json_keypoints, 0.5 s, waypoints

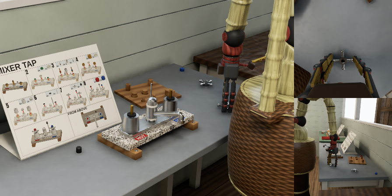R 398 -115 20, -1 0 -100, 79 -61 -1, 73. Base. Camera -808 1242 810, 72 -57 -40, -60 -80 4
{"arm": {"points": [398.5, -115.5, 140.5, 361.1, -87.0, 20.7, 434.4, -144.0, 20.3]}, "base": [0.0, 0.0, 0.000]}

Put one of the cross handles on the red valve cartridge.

{"arm": {"points": [398.2, -115.8, 140.1, 364.5, -90.2, 20.3, 430.3, -141.3, 19.9]}, "base": [0.0, 0.2, 0.000]}
